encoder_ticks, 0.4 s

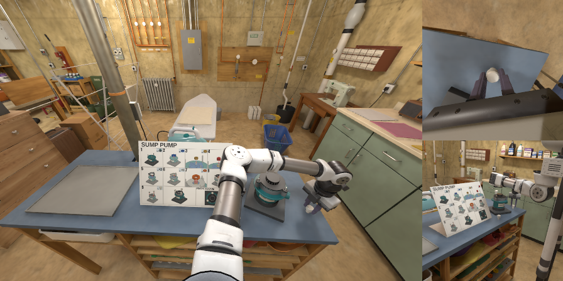R joints 7 92 99 89 87 81 -26, 591 -439 31, -1 0 -100, -94 -35 1, 27. Torso joints 670. Base. Camera 258 -1 629, 82 -1 -57, -1 -100 0
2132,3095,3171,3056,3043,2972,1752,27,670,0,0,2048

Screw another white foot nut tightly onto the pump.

2127,3113,3155,3063,3026,2988,1743,19,670,0,0,2048
